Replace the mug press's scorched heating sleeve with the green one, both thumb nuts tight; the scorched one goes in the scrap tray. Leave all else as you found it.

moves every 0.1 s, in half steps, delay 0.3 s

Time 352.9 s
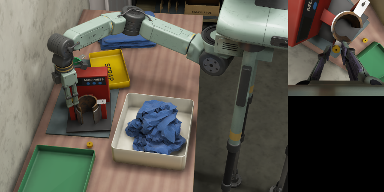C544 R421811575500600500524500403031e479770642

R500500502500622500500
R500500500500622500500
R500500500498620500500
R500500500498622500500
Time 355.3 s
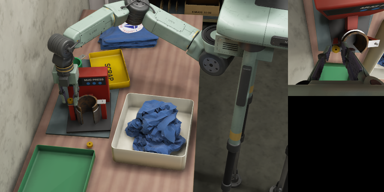C544 R421811575500600500596500473031e483756640

R500500500
hold
R500500500500472500496
R500500500500426500500
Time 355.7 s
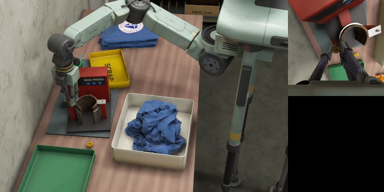C544 R421811575500600500592500462021e483756640

R500500500500392500500e490528505
R500500500500380500500
R500500500500380500500
R500500500500380500500
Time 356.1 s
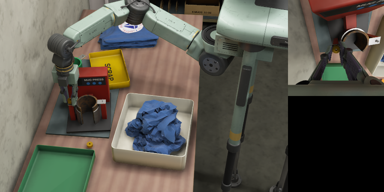C544 R421811575500600500600500508021e482759641

R500500500500380500500
R500500500500380500500
R500500500500380500500
R500500500500380500500
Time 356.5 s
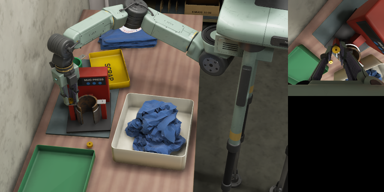C544 R421811575500600500547500588021e481763641

R500500500500378500500
R500500500500380500500
R500500500500380500500
R500500502500378500500
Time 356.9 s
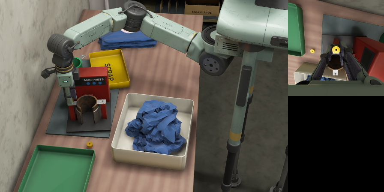C544 R421811575500600500472500596021e480767642

R500500502500376500500e502496502
R500500502500380500500
R500500500500380500500
R500500500500380500500
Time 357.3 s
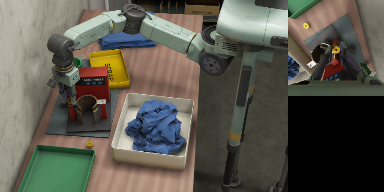C544 R421811575500600500404500527021e479768642

R500500500500378500500e502498502
R500500500500380500500e504484500
R500500500500380500500
R500500500500380500500
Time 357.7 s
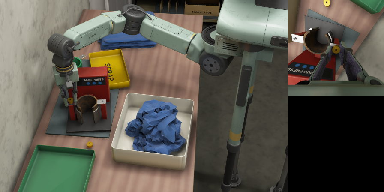C544 R421811575500600500418500442021e479769642

R500500500500380500500
R500500500500378500500e502498502
R500500500500380500500e504488502
R500500500500378500500
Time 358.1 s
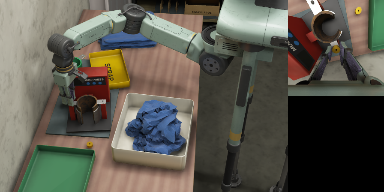C544 R421811575500600500493500400021e479770642

R500500500500408500500
R500500500500452500500
hold
hold
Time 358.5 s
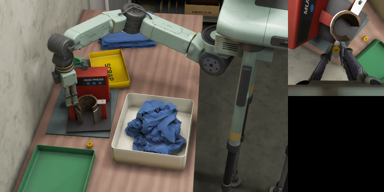C544 R421811575500600500560500420021e479769642

R500500500500500500510
hold
hold
hold
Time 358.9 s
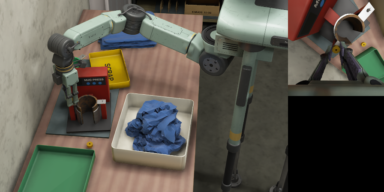C544 R421811575500600500565500424022e479769642

R500500500500508500500
R500500500500550500500
R500500500500594500500
R500498500500614500500
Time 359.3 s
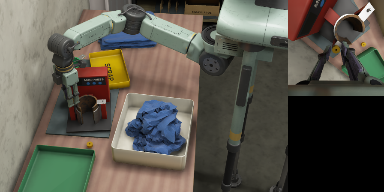C544 R421811575500600500563500422031e479769642

R500498500500616500500
R500500500500618500500
R500500500500618500500
R500500502500620500500
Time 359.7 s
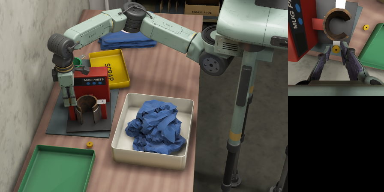C544 R421811575500600500491500400031e480766642

R500500500498620500500
R500500500498620500500
R502500500500622500500
R500500500500618500500
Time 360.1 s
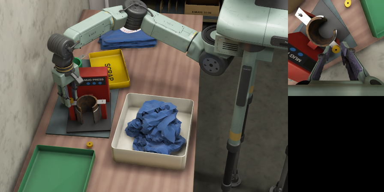C544 R421811575500600500418500442031e481763641

R500500500500620500500
R500500500500618500500e504490498
R500500500500618500500e502494498
R500500500500618500500
